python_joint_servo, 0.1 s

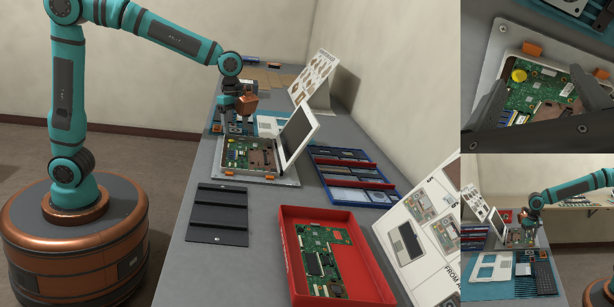R joints -68 1 108 -6 61 55, 316 576 50, 15 13 -98, -28 96 9, 75. Camera 1367 155 478, -84 33 -43, 32 94 9
arm.servo_j([-1.185, 0.013, 1.881, -0.102, 1.068, 0.951])
arm.gripper.move(0.075)

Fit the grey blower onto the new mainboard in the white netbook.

arm.servo_j([-1.231, 0.036, 1.851, -0.086, 1.143, 1.189])
